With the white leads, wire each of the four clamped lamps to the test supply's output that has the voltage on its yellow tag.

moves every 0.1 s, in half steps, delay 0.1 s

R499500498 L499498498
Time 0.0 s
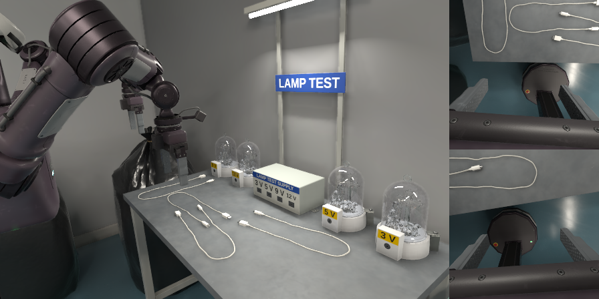C516 R462572432500600500551500414110e455493358 L412556526500600500551500414110e336482519

L499500498
Re505496504 Le505496504
Re506490503 Le505490509
Re509486504 Le506486511
Re510484506 Le505482513
R497502499e513480507 Le505480513
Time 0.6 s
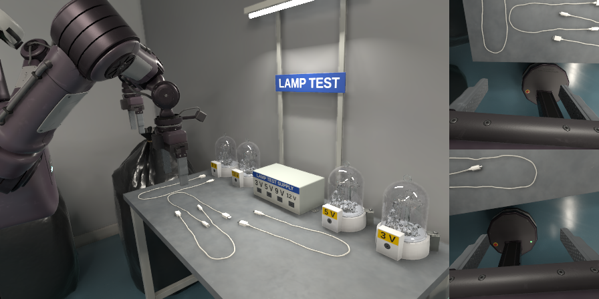C516 R462572432500600500551500414110e456490358 L412556526500600500551500414110e336479522

Re513478507 Le507476514
Re513478507 Le507476514
Re513478507 Le507476514
R498498496e511478508 Le509476513
Re511478508 Le509476513
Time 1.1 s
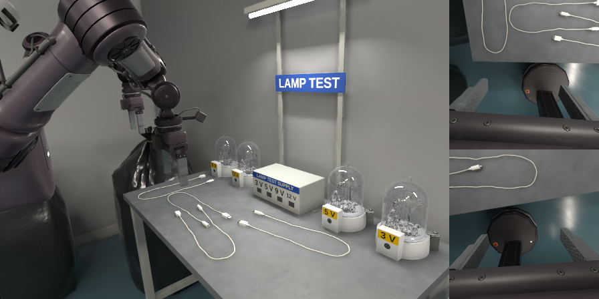C516 R462572432500600500551500414110e459483360 L412556526500600500551500414110e337472525

Re509482509 Le510480511
Re508486507 Le508482507
R499498498e506488506 Le507486505
Re503492505 L497496499
hold
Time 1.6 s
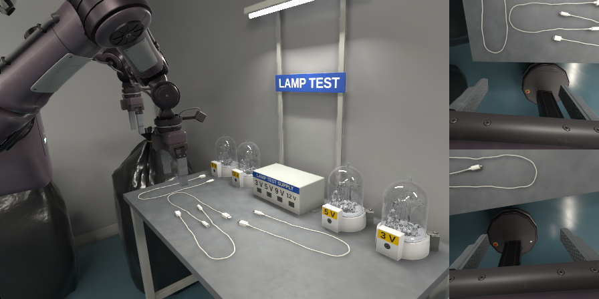C516 R462572432500600500551500414110e461479361 L412556526500600500551500414110e338468527

hold
hold
B502499500
B509497502
L501498497 B517494504
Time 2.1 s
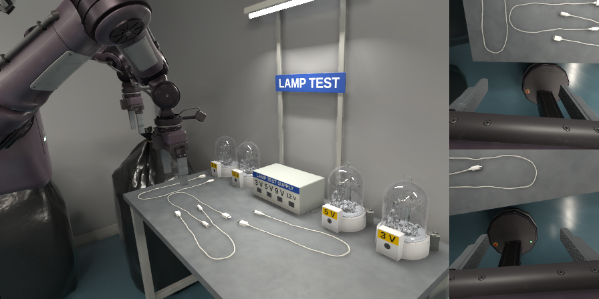C516 R463572432500600500551500414110e463479361 L412556526500600500551500414110e339468527

B525492505
B533490506
L504500498 B539487507
B543486508
B545485508
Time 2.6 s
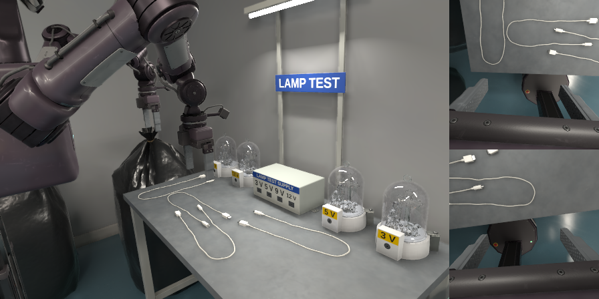C516 R483572440500600500553500415110e483479369 L430556533500600500553500415110e356468532

B547485509
B546485509
B544486508
B541487508
B536488507
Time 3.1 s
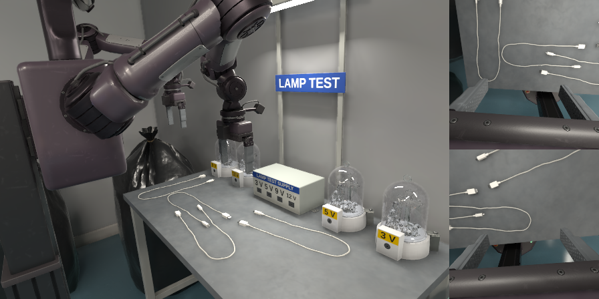C516 R508572450500600500556500417110e510479379 L452556541500600500556500417110e377468538

B530490506
B523493504
B515495503
B507498501
hold
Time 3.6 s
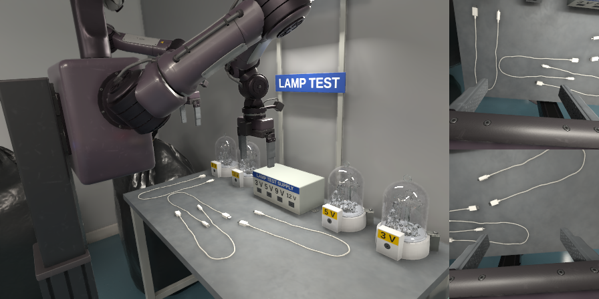C516 R519572455500600500557500418110e522479384 L461556545500600500557500418110e386468541

hold
hold
hold
hold
hold
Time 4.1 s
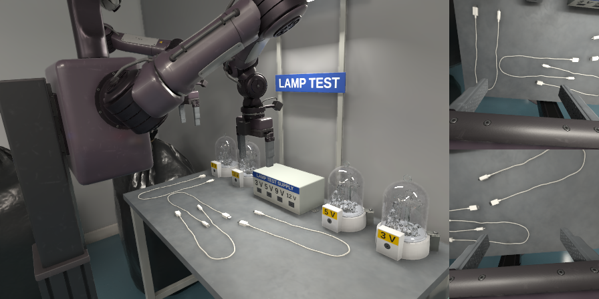C516 R518572455500600500557500418110e522479384 L461556545500600500557500418110e387468541

hold
hold
hold
R498508505502492499460
R501520515503484496460
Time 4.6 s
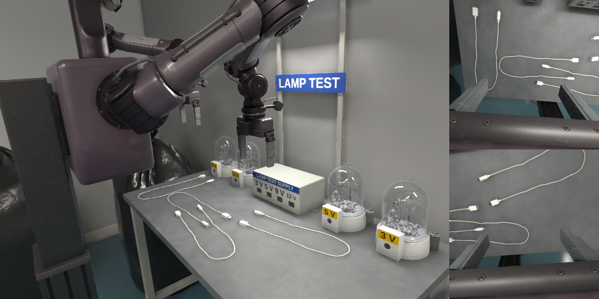C516 R518572455500600500558500419110e522479384 L461556545500600500557500418110e387468541

R504534525503472494460
R506542533507462492500
R504550538511452492500e518534525
R504552541513442491460e520540521
R505554540514440493460e515534519
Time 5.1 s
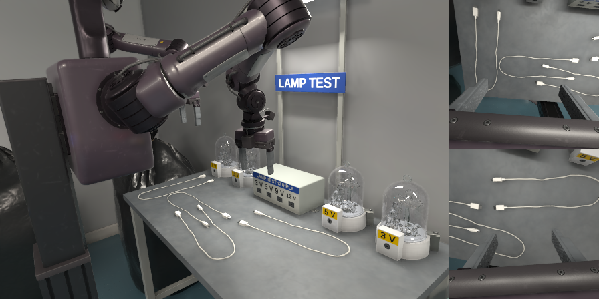C516 R519584464505600508583500444076e525484391 L461556545500600500557500418110e387468541

R505552540515440494468e512528514
R504550538516440496500e512530510
R504548538516438496500
R504548538517438498500e515548503
R503548537517440502500
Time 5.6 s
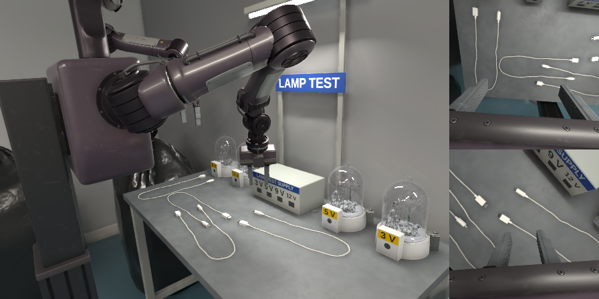C516 R521600477499597525600500506038e529496395 L461556545500600500557500418110e387468541

R506550537518440504500e513554511
R505550540518438504500e510558524
R504552541514440506500e505554540
R504554541513442507500e500554552
R502548538512450505500e495548555
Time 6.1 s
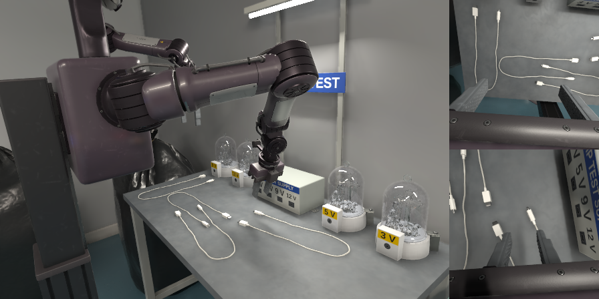C516 R523615489476592531580501560038e531510403 L461556545500600500557500418110e387468541

R502540533510460506500
R502530521506472503500
R502520512504482503500
R500508504
hold
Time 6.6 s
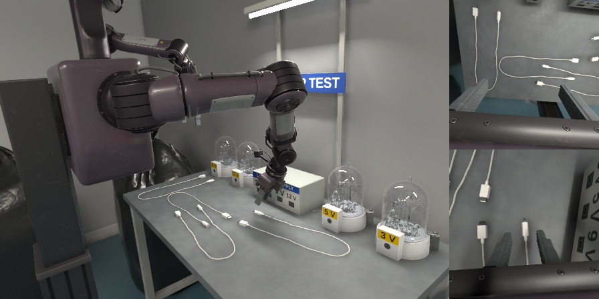C516 R524623495465589529563500577038e529517413 L461556545500600500557500418110e387469541

R499498498
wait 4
R498496496
hold
hold
hold
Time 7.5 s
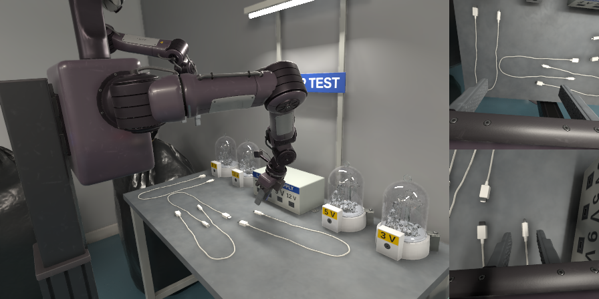C516 R524622495465589529564500577038e529516412 L461556545500600500557500418110e387469541

R493526504
R485550510500502500500
R486550507
R493538504500502500500
R496526500
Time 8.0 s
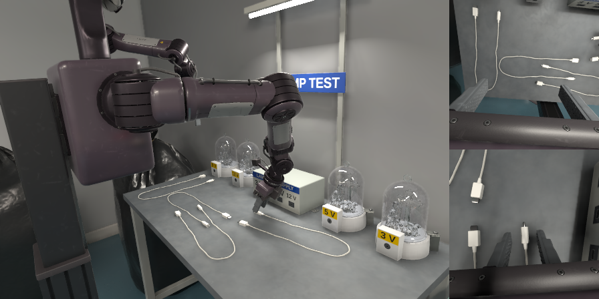C516 R521633497465589529565500576038e528524417 L461556545500600500557500418110e387469541

R497516499
hold
hold
R501498497502500499462
hold
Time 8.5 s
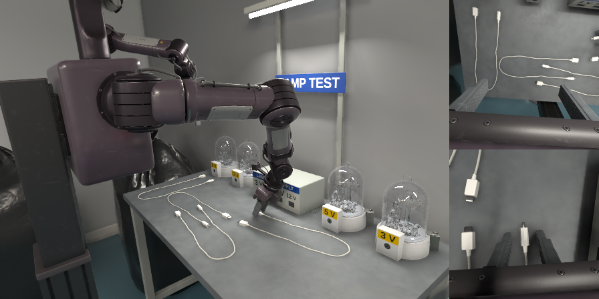C516 R521635497466589530565500576038e527525417 L461556545500600500557500418110e387469541

R498500496
hold
hold
hold
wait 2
R503478494500504500500
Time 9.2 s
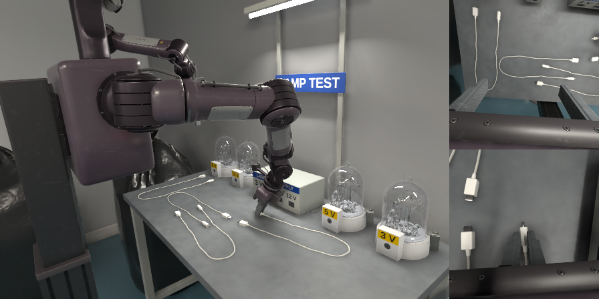C516 R521635497466589530565500576011e527526417 L461556545500600500557500418110e387469541

R509460486500510500500
R516450475500524500500
R522452466500538500500
R534458453501550502500
R544468443501558502500
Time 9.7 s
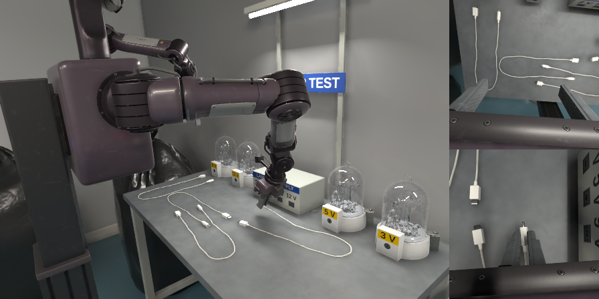C516 R526625491474589537581499559011e532520400 L461556545500600500557500418110e387469541

R546482437500562500500
R544492438500562500500
R543496441500562500500e494504433
R544498443500564500500e492500441
R544500443500564500500
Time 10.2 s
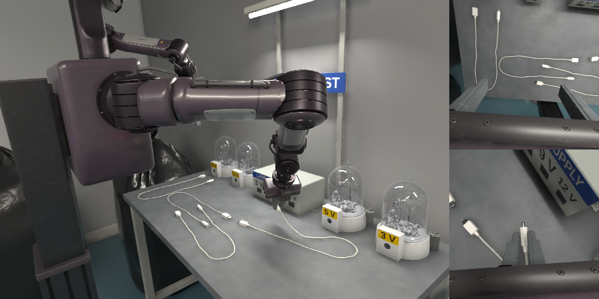C516 R539621475499589546600500503011e531520377 L461556545500600500557500418110e387468541

R543502441500564500500
R546502442500564500500
R550504444500562500500
R557508450500562500500e497502495
R563516460500558500500
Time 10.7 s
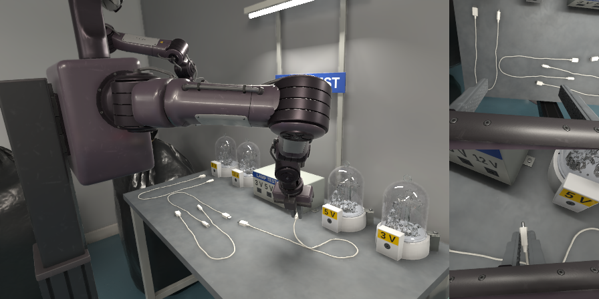C516 R552622459525589538583500444011e528522367 L461556545500600500557500418110e387468541

R559522483500548500500
R547524503500538500500
R533522512499524498500
R523516513499510498500
R511506508
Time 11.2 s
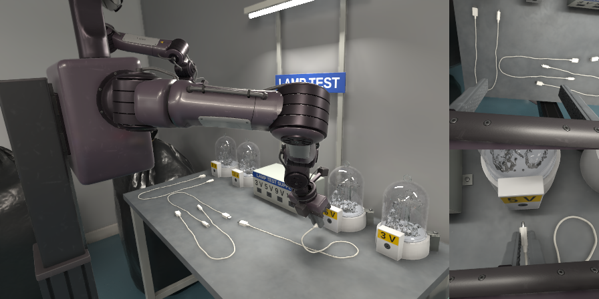C516 R566628457537589526558500418011e530526375 L461556545500600500557500418110e387468541

R501500502500500500500
hold
hold
hold
R505498504
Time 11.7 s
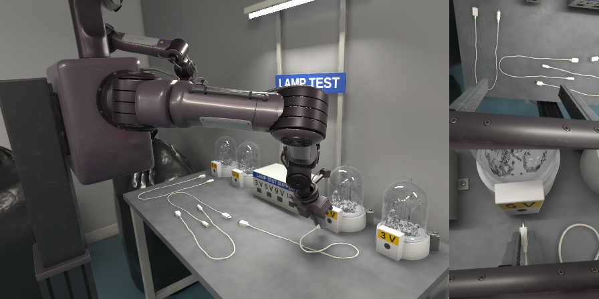C516 R567629458537589526557500418011e530527376 L461556545500600500557500418110e387468541

R511498508
R513498507
R510498506500502500500
R508498507
R508498507
